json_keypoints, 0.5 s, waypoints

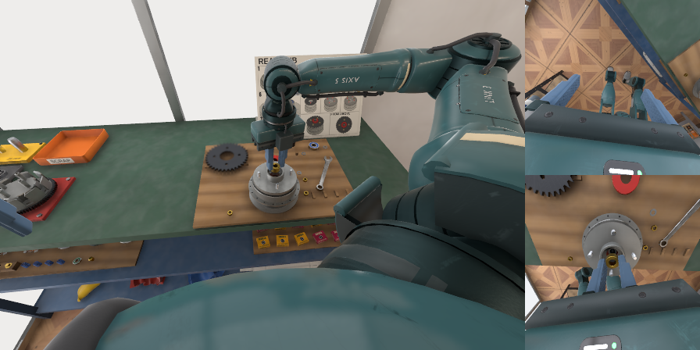R 362 -302 138, 0 0 -100, -29 -96 0, 22. L 378 177 261, 0 0 -100, 0 -100 0, 110. Base. Head -38 47. Camera 93 -49 483, 54 -42 -73, -61 -79 0
{"right": {"points": [362.0, -301.9, 258.0, 368.2, -282.4, 137.9, 356.2, -322.4, 138.1]}, "left": {"points": [377.5, 176.7, 381.0, 377.6, 111.7, 261.0, 377.4, 241.7, 261.0]}, "base": [0.0, 0.0, 0.000], "head": [-0.662, 0.814]}

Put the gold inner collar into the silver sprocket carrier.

{"right": {"points": [362.3, -302.8, 249.3, 365.5, -292.8, 129.4, 359.6, -312.0, 129.3]}, "left": {"points": [377.4, 176.8, 380.9, 377.5, 111.8, 261.0, 377.3, 241.8, 260.9]}, "base": [-0.2, 0.0, 0.000], "head": [-0.659, 0.813]}
